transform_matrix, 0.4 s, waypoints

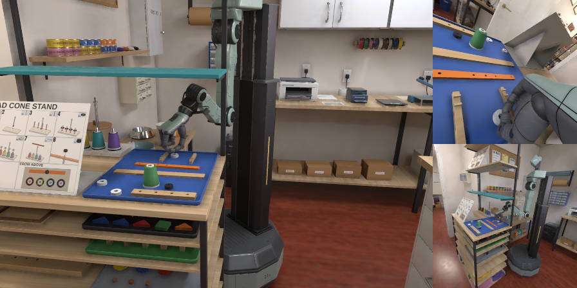R 479 171 883, 0 0 -100, 100 -4 0, 0, tips 22 47 128, 25 62 130, 8 53 82, -13 50 74. Base. Camera 1096 1293 1327, -57 -76 -31, -80 60 0
matrix: 0.038 0.999 0.001 0.479 0.999 -0.038 0.002 0.171 0.002 0.001 -1.000 0.883; gripper: 0.000; thumb: 0.022 0.047 0.128; index: 0.025 0.062 0.130; middle: 0.008 0.053 0.082; ring: -0.013 0.050 0.074
base: 0.000 0.000 0.000

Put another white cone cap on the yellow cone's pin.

matrix: 0.037 0.999 0.000 0.479 0.999 -0.037 0.003 0.172 0.003 0.000 -1.000 0.874; thumb: 0.022 0.048 0.127; index: 0.025 0.061 0.129; ring: -0.013 0.049 0.074
